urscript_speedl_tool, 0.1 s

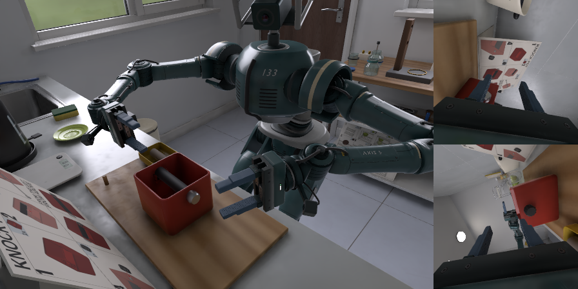R -218 349 611, 69 2 -72, 4 100 7, 60. L -10 378 405, -91 8 -40, -5 -100 -7, 60. Base. Camera 512, -4 53 85, 100 7 0

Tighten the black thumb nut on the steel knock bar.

halt
